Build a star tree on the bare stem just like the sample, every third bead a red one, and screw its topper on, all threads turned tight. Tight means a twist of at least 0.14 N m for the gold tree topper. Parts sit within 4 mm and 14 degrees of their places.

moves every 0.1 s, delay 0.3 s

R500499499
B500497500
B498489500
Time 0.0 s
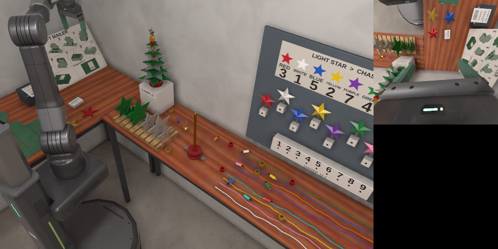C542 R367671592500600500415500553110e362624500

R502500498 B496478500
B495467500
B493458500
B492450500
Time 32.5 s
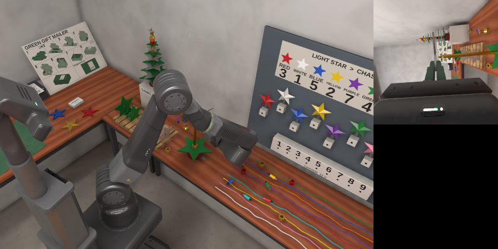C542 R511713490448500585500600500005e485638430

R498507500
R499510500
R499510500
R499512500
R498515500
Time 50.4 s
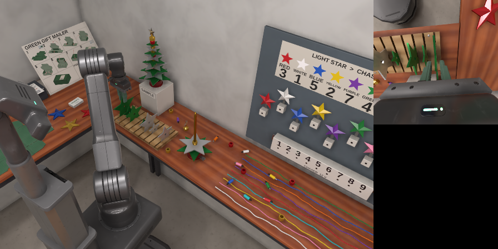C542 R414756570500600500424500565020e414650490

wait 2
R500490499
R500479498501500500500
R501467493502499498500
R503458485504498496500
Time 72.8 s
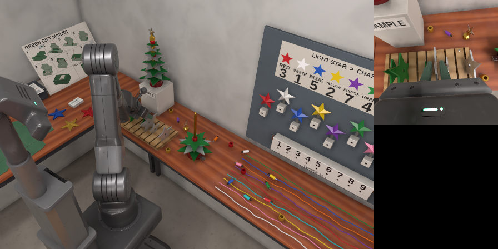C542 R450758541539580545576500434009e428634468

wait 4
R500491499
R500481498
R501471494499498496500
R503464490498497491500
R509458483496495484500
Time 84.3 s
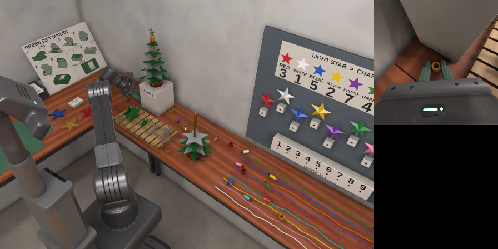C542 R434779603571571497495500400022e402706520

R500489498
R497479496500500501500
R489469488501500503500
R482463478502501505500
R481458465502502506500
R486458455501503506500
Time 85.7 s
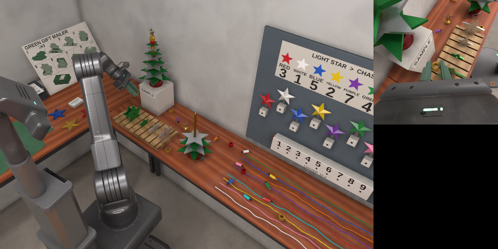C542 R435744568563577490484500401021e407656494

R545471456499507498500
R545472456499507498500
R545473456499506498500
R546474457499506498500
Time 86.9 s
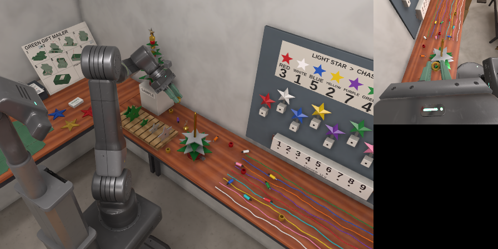C542 R491711512562573470457499410021e433627452

R512507489
R505507496499501500500
R501504499
hold
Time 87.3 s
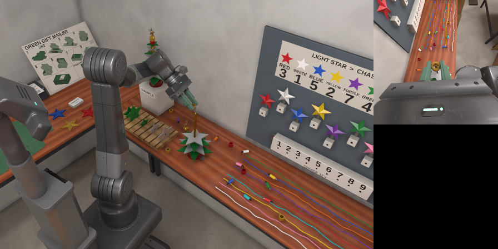C542 R505710499561571465449500414021e437625446

hold
R501503500501500499500
R501507500
R501509500
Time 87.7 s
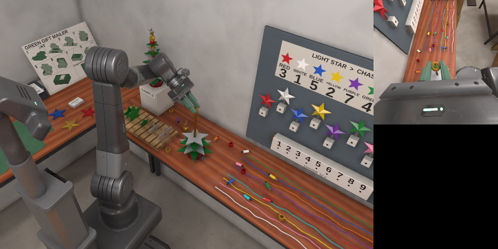C542 R506712498560571463449499414021e438626447

R500509499
R500510499
R500513499
R500520500
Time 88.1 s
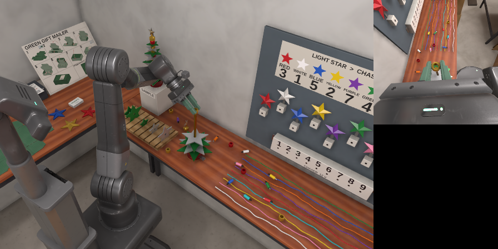C542 R507714498561571464449500414021e438626448

R499529500
R499538499
R500544499
R500543499
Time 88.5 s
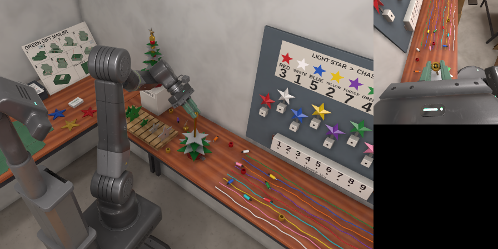C542 R507720498561571464448500414021e439627452

R500539499
R500530499
R499521499
R499512499
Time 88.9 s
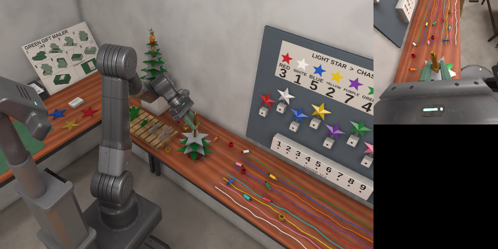C542 R507738498561570463448500414021e443632462

R500507499
R500503499
hold
hold
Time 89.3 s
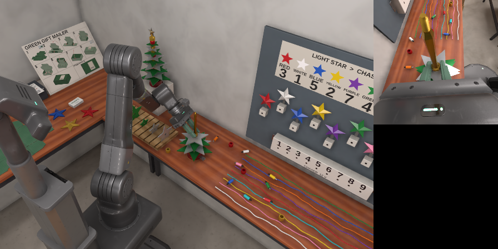C542 R507748498561571464449500414021e445636469

hold
hold
R500499499500500500512
hold
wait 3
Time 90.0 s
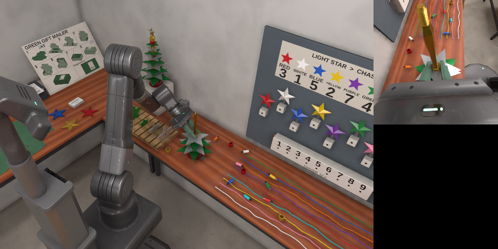C542 R507749498561571464449500414021e445636470

hold
R494494502
R488487506501500500500
R480482511503503500500
R474482515506508500500
R467487521511516501500
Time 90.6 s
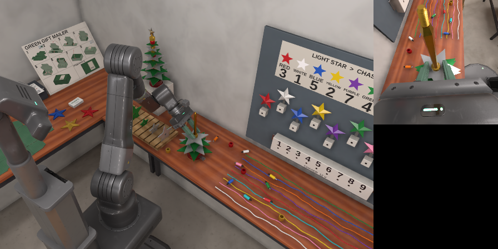C542 R506748499561571464448500414033e445636469

R461493526516523502500
R455497531518528503500
R450500535519530503492
R447502538519531504500
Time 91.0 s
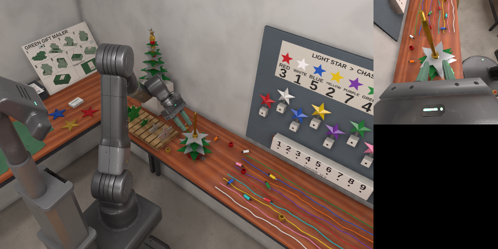C542 R495742505556574464438508422033e439634467

R447503538518530504487
R448503538518530505500
R448504539518530505500
R448504540517531505500
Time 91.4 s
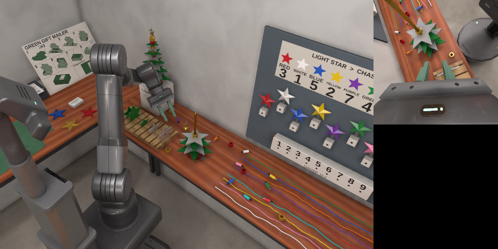C542 R475741520538586466412522458033e433635470

R449505540517531505500
R452506538517531506500
R455508536516530506500
R463509530513528506500
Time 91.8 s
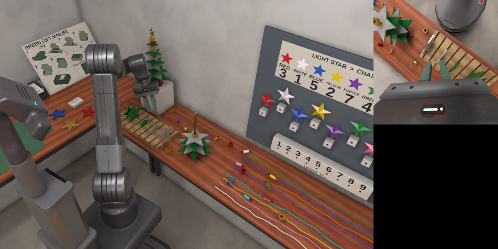C542 R452743537519595476402521506020e428637475

R471510524511524505500
R481512516508517504500
R488513510505511503500
R495510504503506502500
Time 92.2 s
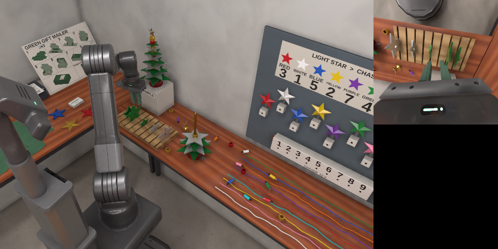C542 R433746553505600492414508550020e423640478

R499507501
hold
R501501499
hold
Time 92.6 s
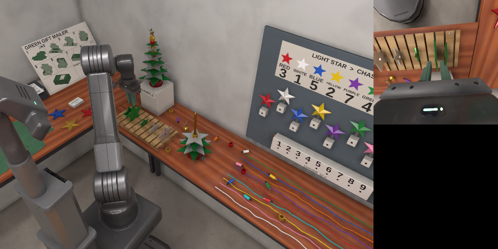C542 R427751558500600500424500565020e421642481

hold
R500507498
R500515498
R500519498
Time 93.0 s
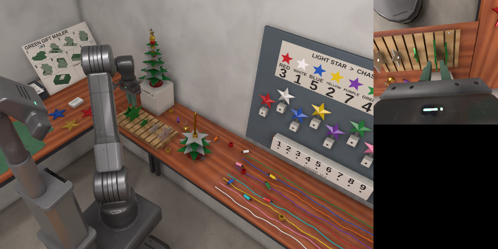C542 R427752558500600500425500566020e421642481

R501518498
R501513498
R501507499
hold
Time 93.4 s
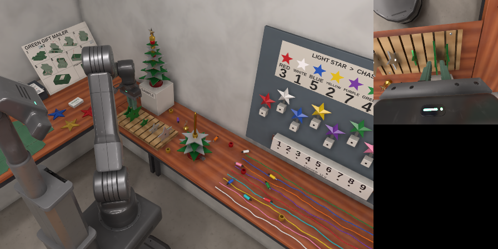C542 R427759558500600500425500566020e421644484

hold
R500499499500500500480
hold
hold
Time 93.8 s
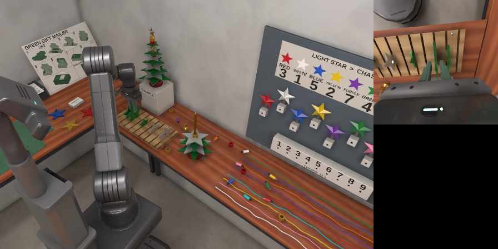C542 R427762558500600500425500566020e421646486

hold
hold
hold
hold
hold
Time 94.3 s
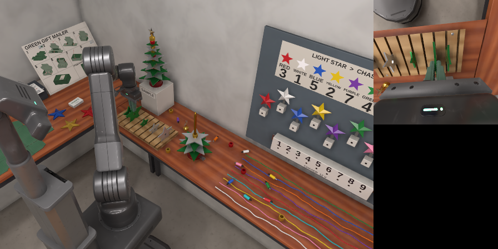C542 R427762558500600500424500566004e421646486

R500491498
R501481497500499499500
R508472493499497494500
R516467486498494487500
R525463479497491479500
R534461473495489473500
R541460468495489469500
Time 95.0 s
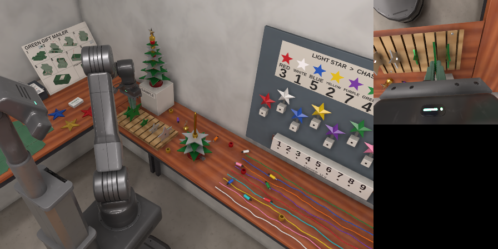C542 R429755557503600499423503564004e421643482

R547461465495488467500
R549462464495487466500
R551463463494488466500
R551465463494488466500
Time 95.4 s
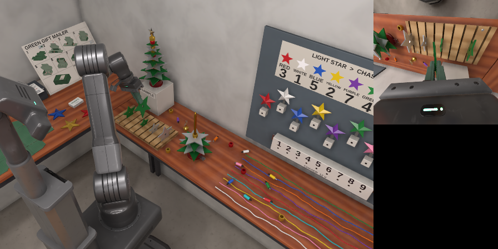C542 R442739546539592497422535551004e419636471

R551467463493487467500
R550469462493487467500
R549470460492488468500
R547475459492488470500
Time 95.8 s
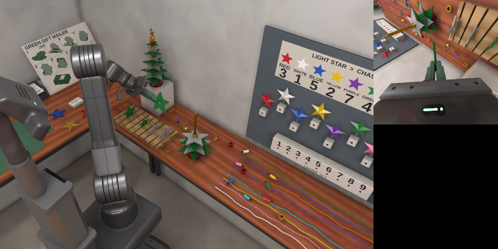C542 R463724531578563501440573534004e421630460

R544480458491489473500
R539489459491491479500
R532498463492493484500
R522506472493495490500
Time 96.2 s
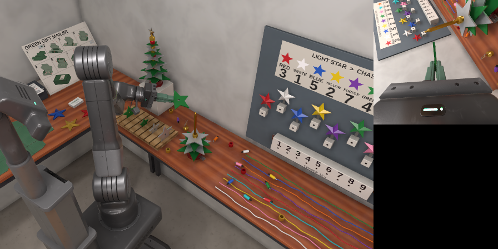C542 R484711515597523512475596516004e428627452

R514511481495497495500
R507511490
R503508496
R500504499
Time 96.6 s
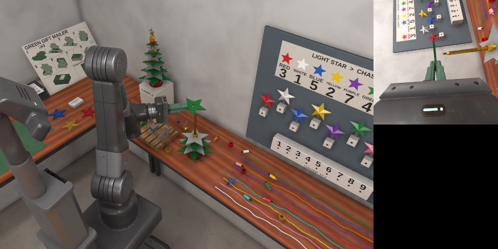C542 R497710500598501522498600502004e438627450

hold
hold
hold
R500500500
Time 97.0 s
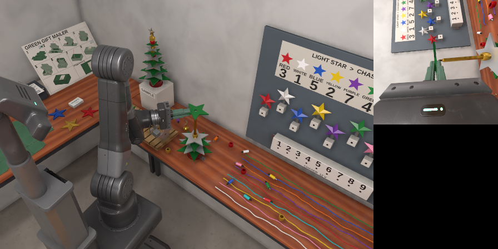C542 R499713497597500523500600500004e441628453

R500502502500500499500
R500503502
R500505501
R500505500
R500506500
